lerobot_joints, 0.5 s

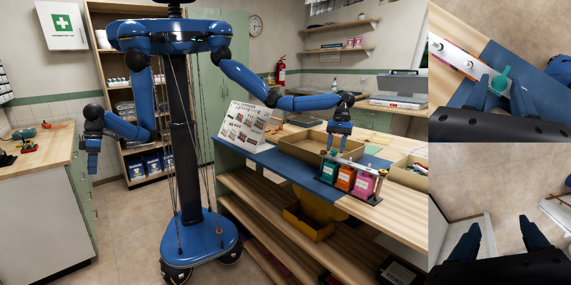R joints 46 -3 134 0 -112 34, 326 -471 181, 22 -23 -95, 96 20 18, 69. L joints 40 46 51 29 -100 85, 602 518 162, 25 -40 -88, -86 -52 -1, 40. Torso joints 796. Base. Camera 1198 -277 555, -87 33 -36, 37 93 -5
{"right_j1.pos": 46.0, "right_j2.pos": -3.0, "right_j3.pos": 133.6, "right_j4.pos": -0.1, "right_j5.pos": -111.8, "right_j6.pos": 33.7, "right_grip.pos": 73, "left_j1.pos": 40.1, "left_j2.pos": 46.4, "left_j3.pos": 51.0, "left_j4.pos": 28.7, "left_j5.pos": -100.3, "left_j6.pos": 85.4, "left_grip.pos": 42, "t1.pos": 795.9, "forward.pos": 0.0, "left.pos": 0.0, "turn_left.pos": 0.0}

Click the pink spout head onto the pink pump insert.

{"right_j1.pos": 46.0, "right_j2.pos": -3.0, "right_j3.pos": 133.6, "right_j4.pos": -0.1, "right_j5.pos": -111.8, "right_j6.pos": 33.7, "right_grip.pos": 73, "left_j1.pos": 37.5, "left_j2.pos": 33.8, "left_j3.pos": 84.3, "left_j4.pos": 16.9, "left_j5.pos": -107.1, "left_j6.pos": 90.1, "left_grip.pos": 42, "t1.pos": 795.9, "forward.pos": 0.0, "left.pos": 0.0, "turn_left.pos": 0.0}
